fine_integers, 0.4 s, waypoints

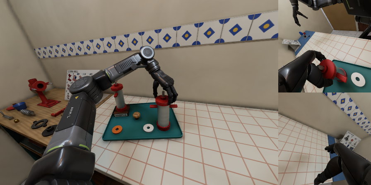R 527 -220 1140, 0 0 -100, 100 0 0, 96, tips 15 -12 123, 21 106 124, 4 106 125, -13 107 122, -28 104 102. L 494 315 1037, 0 0 -100, 0 100 0, 67, tips 15 -5 125, 24 -87 125, 6 -88 125, -10 -42 56, -22 -42 51. Head 47 21. Camera 136 68 1302, 58 68 -45, 72 -69 -11
52718,-21991,114005,-22187,-22212,59,9600,1494,-1202,12307,2111,10564,12424,395,10632,12533,-1255,10667,12163,-2815,10435,10223,49383,31505,103707,-41,31383,-13,6704,1532,-543,12453,2396,-8694,12529,603,-8800,12512,-1033,-4219,5611,-2198,-4204,5082,8130,3691

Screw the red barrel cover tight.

52787,-22015,113964,-22182,-22205,68,9600,1492,-1200,12307,2112,10562,12425,393,10631,12533,-1256,10666,12164,-2815,10434,10224,49429,31607,102877,9274,30071,-53,5246,1818,-4869,11563,2195,-6447,12327,603,-6639,12130,-1054,-4239,5602,-2157,-4205,5065,8126,3691
